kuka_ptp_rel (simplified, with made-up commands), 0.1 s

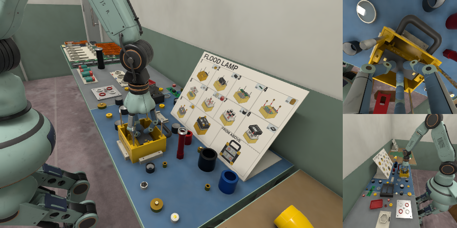R joints 33 22 123 11 28 47, 318 -220 64, 1 1 -100, 1 -100 -1, 18, tips 0 -18 145, 14 9 145, -14 8 144. Torso joints 255. Base. Camera 122 -700 459, 46 71 -53, 85 -52 5

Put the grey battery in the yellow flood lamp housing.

GRIP(0.3)
SET_thumb({thumb_x 0.0, thumb_y 1.6, thumb_z -0.1})
SET_index({index_x -1.1, index_y -1.3, index_z -0.3})
SET_middle({middle_x 1.5, middle_y -0.6, middle_z -0.2})
